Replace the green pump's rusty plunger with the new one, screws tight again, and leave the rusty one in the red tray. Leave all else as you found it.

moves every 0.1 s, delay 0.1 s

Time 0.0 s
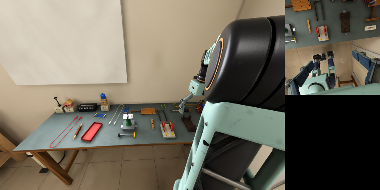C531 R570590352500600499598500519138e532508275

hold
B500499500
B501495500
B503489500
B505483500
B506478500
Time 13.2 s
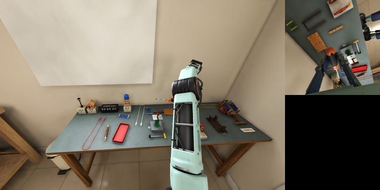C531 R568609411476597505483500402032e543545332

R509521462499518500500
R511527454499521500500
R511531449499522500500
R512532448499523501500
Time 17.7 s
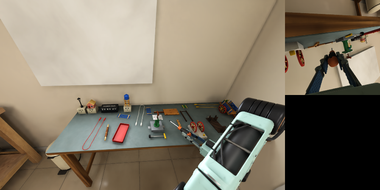C531 R577645361446517583416500445032e589549306

R477443512487497492500
R478443512487498491500
R478442513487498491500
R475444513487497491500
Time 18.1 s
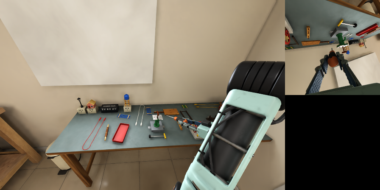C531 R567621366447541574418500442032e559519293

R474446514486497490500
R470448516485497488500
R467450517483497487500
R464458519481497486500
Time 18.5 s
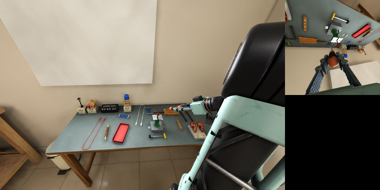C531 R555597372453565560422500438032e537509273

R461465521479497483500
R459475522478496482500
R460484521479497482500
R463500520480497482500
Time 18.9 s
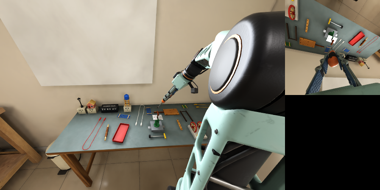C531 R538581380472590532426500433032e532508275

R466514518482497483500
R473520515486498487500
R482517510491499492500
R492509504496499496500
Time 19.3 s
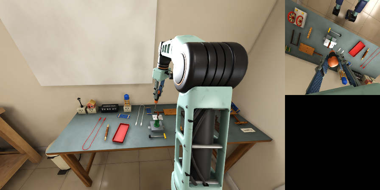C531 R524585388496600505429501430032e528515296

hold
hold
hold
R502499492499500500500
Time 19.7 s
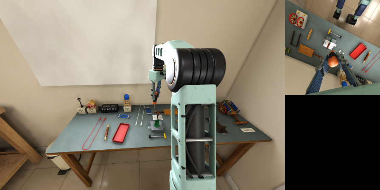C531 R521587389500600501429501429032e526517301

R504499486
R504499489
hold
R500500500499500500500
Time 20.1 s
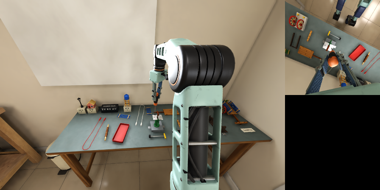C531 R522587385500600501429500429032e526515297

hold
hold
R500507505499500501500
R500514510
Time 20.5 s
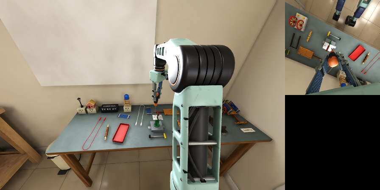C531 R523587385500600500429500429032e526515297

R500518510499500501500
R500516505
R500512501
R500508500500496500500
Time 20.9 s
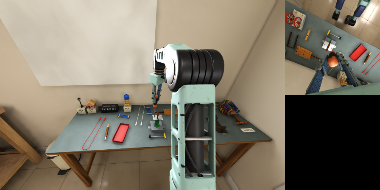C531 R522594389498600498429498429032e527518302

R500509501500476500500
R500510501499455499500
R500510501499446499500
R501511500500443499500
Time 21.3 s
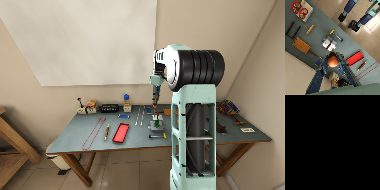C531 R522594389499600498458498409032e527518303

R501511500500443500500
R501511501500443499500
R500511502499444499500
R501511502499444499500e510502501
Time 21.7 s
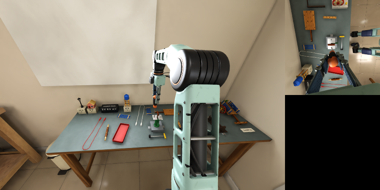C531 R522594389501600499541498409032e530518303

R501511501500443499500
R501511501500443500500
R500511501500443500500
R499511501499443499500
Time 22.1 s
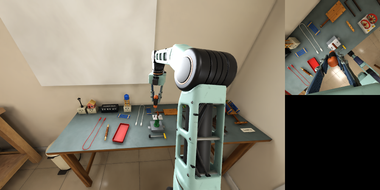C531 R523593389502600500596498471032e533518303

R499511500499443499500
R500511500499443500500
R500511500499443501500
R499511500498443500500
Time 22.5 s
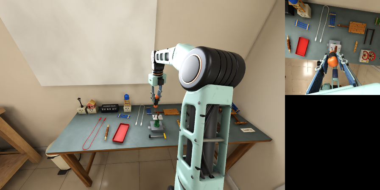C531 R523593389503600503585496553032e536517301

R499511500498443499500e514504504
R499511500498443500500
R500511500498443501500
R499511499498443500500
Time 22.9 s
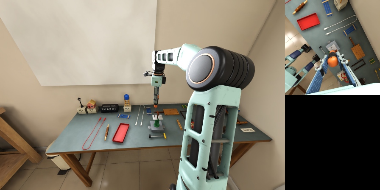C531 R523593389501600504515496599032e540518301

R499511499498443500500
R500511499497446500500
R500511499497467500500
hold
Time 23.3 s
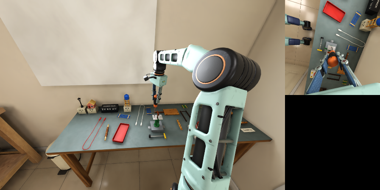C531 R523593390499600504437496577032e545519302

hold
hold
R500504500498499500500
R500498501499503500500
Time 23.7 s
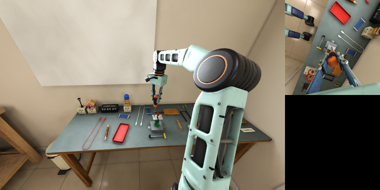C531 R522593389499600504430496571032e545519302

R500497501499524500500
R500497500500545500500
R500498500500554500500
R500499500500555500500
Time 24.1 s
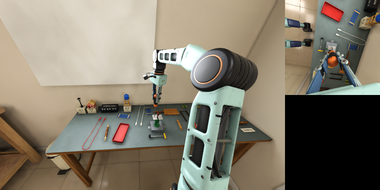C531 R522593389500600503458497591032e543519302

R500500500500555501500
R500500500500556501500
R500499500500556500500e494500503
R500500500500556500500
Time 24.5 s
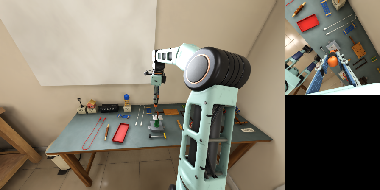C531 R523593389502600502541497591032e538518301

R500501500500556501500
R500500500500557501500
R500499500499556500500
R500500500500555500500
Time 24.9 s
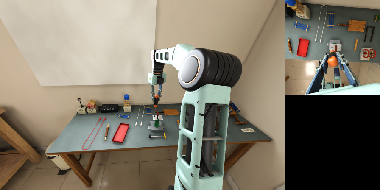C531 R523593389503600500596497528032e535518303

R500501499500556501500
R500500499500557501500
R500499500500556500500
R500500500500556500500
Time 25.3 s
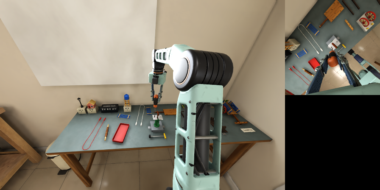C531 R523593389502600497585497447032e532519304

R500500500500556501500
R500500500500556501500
R500500501500557500500
R500500500500557500500e498499498
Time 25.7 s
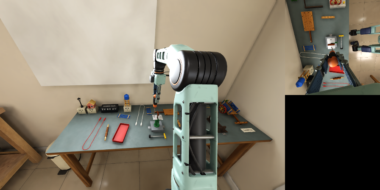C531 R523593389499600497516497401032e529518304

R500499500500556500500
R500500500500552501500
R499505500500532501500
R500509500500508500500
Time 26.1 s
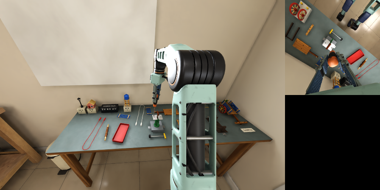C531 R522593389497600498437497422032e527518303

R500506500500478499500
R500506500500455499500
R501506500499445499500
R501506500499443499500
